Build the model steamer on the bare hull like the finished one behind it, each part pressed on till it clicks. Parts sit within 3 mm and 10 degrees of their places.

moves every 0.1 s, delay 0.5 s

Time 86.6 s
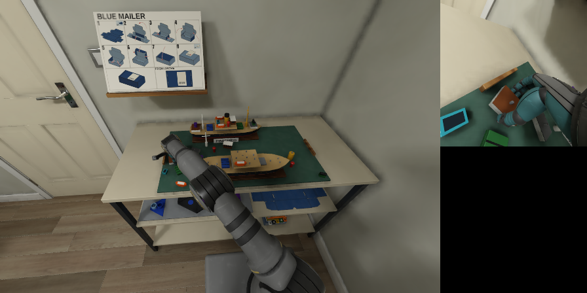C543 R441654392500600501469499595047t513507605i518566606m504567605e495586305 E495544

Rm500494499
R501497500
R501488500500496500500
R502476500500491500500
R506459501500483500500
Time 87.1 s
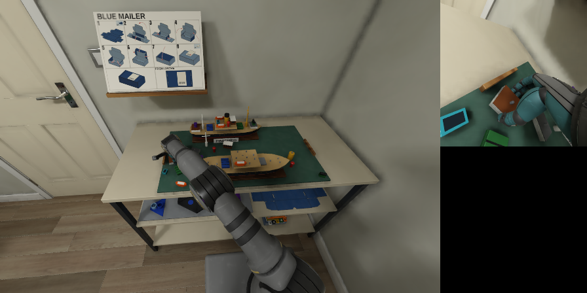C543 R441654392500600501469499595044t513509604i518565605m504566605e495586305 E495544

R513446501500476500500
R529441502500469500500
R546444501500464500500
R562455498500462500500
R571465491500461500500
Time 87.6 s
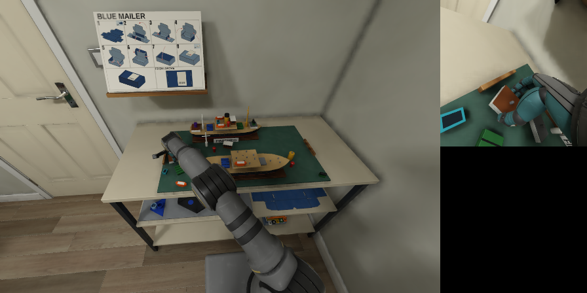C543 R442651392500600500465500594043t513509604i518565605m504565605e496584306 E495544

R573474478500461500500
R569479465500460500500
R562487453500459501500
R553497447500458501500
R539514454500459501500e528491491
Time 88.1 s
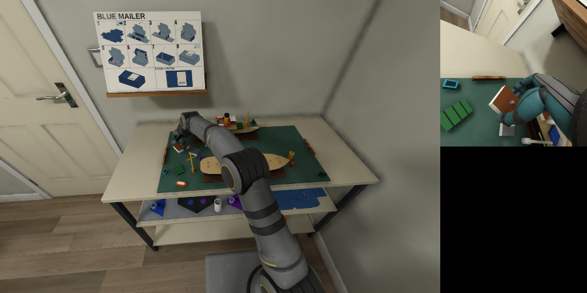C543 R456631392500600500430500571043t513509604i518565605m504565605e513572309 E495544

R526528466500462500500
R515533481499470500500
R508531491499478500500
R504520496499487500500
hold
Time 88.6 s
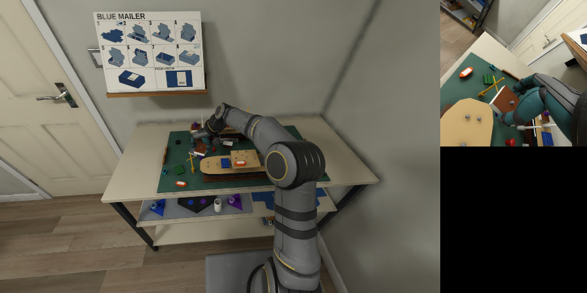C543 R480626378500600502403499526043t513509604i518565605m504565605e535562304 E495544

R501504500
R500501500
hold
hold
hold
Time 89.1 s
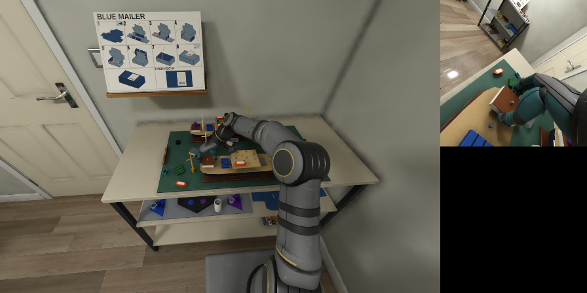C544 R487635374499600502400499493043t513509604i518565605m504565605e541564309 E495544

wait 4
R500502500500499500500
R500505500501499500500
R500507500
R500507500
R500507500
R500506500
hold
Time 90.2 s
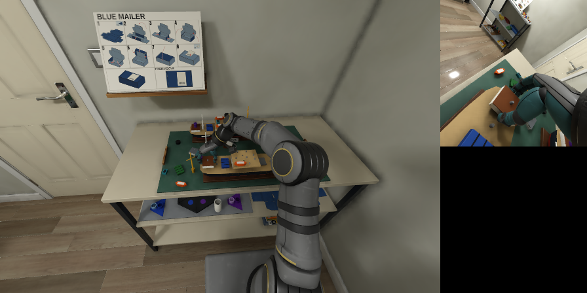C544 R487636374499600502400499492043t513509604i518565605m504565605e541565310 E495544

R501502500
hold
hold
hold
Rt501509499i499494499m500497499
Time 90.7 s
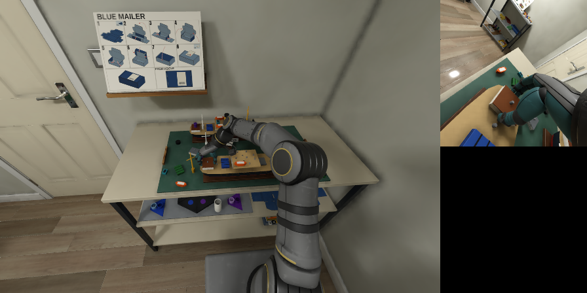C544 R486639374499600502400499491043t513509604i518565605m504565605e541565310 E495544

Rt500503500i500498500m500499500
Rt500499500i500501500m500501500
Rt500499500i500501500m500501500
Rt500498500i500502500m500502500
Rt500498500i500502500m500503500
Rt500495500i500507500m500507500
hold
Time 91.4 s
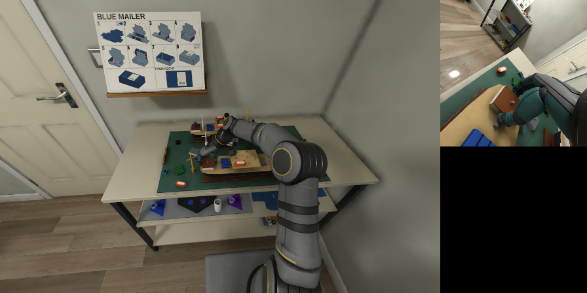C544 R486639374499600502400499491046t513507604i518566605m504566605e541565310 E495544

hold
Rt499496500
R501498500t499496500
R501491500t499495500
R501483500
R501479501
R499481500t500500499
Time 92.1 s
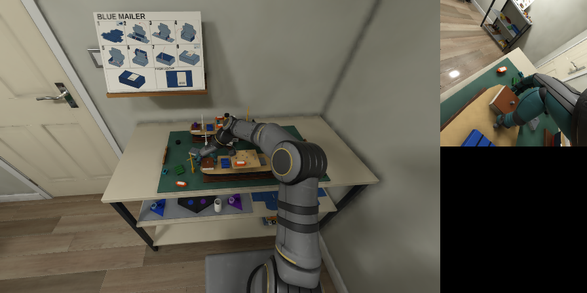C544 R486639374499600502400499491055t513505605i518573605m504573605e541565310 E495544

R490488499499500500500t500503500
R480494498498500500500
R476498498t500502500
R479501499498500499500t500502500
R486504499t500501500
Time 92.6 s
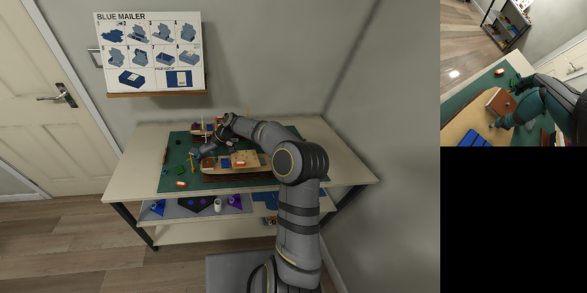C544 R486635374499600503400499491060t512501605i518574605m504574605e541564309 E495544

R493507500
R497511500
R500513500
R501514500
R501517500
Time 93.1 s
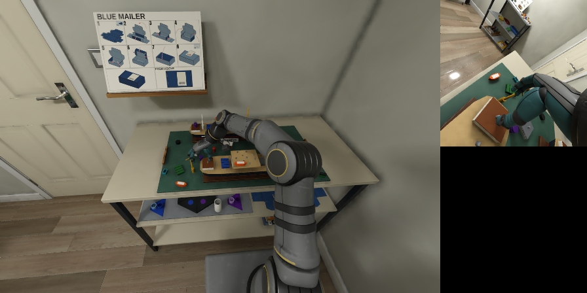C544 R480633373500600500400500491056t513505604i518574605m504574605e538565310 E495544

hold
Rt501502501
Rt502502501
Rt502503501
Rt503503501
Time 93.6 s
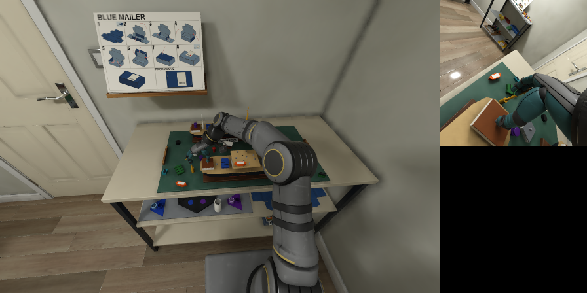C544 R478635373501600501400501491057t512504604i518574605m504574605e537566312 E495544

Rt503504501
hold
Rt503504502
Rt504504502
hold
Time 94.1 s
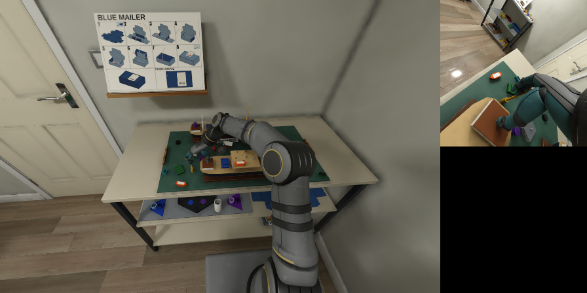C543 R478636374503600501400503491057t511503604i518574605m504574605e536566312 E495544

hold
hold
Rt504505501
R501510501t504498501i500507500m500507500
R501502500500500501500t504495501m500508500
